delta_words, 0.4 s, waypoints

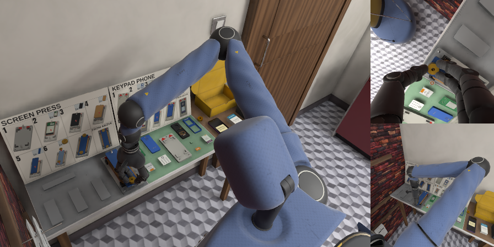R -124 992 707, 0 100 0, -91 0 40, 16, tips 0 -21 176, 15 18 177, -15 18 178. Base. Camera 1057, 6 69 73, 100 -9 0

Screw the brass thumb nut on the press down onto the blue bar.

R away 2 ccw 31 open 7t500496500i500505499m500504499 B500500500
